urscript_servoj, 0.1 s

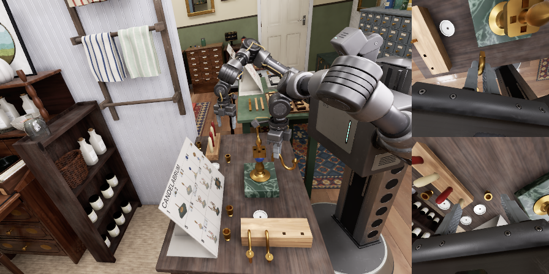R joints 135 39 -132 107 -71 29 104, 499 -340 203, 0 0 -100, -73 68 0, 76. L joints 133 7 -103 117 -63 33 -20, 395 33 235, 2 0 -100, -69 -73 -1, 11. Torso joints 580. Base. Camera 728 692 780, -9 -85 -51, -97 19 -15
servoj([2.3626, 0.6796, -2.2963, 1.8701, -1.2315, 0.5138, 1.8073]) # right
rq_move(79) # right
servoj([2.3183, 0.1172, -1.7999, 2.0340, -1.0949, 0.5788, -0.3542]) # left
rq_move(231) # left
set_torso([0.580])
set_base([0.000, 0.000, 0.0000])

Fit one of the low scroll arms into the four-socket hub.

servoj([2.3624, 0.6807, -2.2963, 1.8706, -1.2308, 0.5130, 1.8073]) # right
servoj([2.3426, -0.0157, -1.7372, 1.8831, -1.1324, 0.6421, -0.0785]) # left
rq_move(255) # left
set_base([0.000, 0.000, 0.0003])
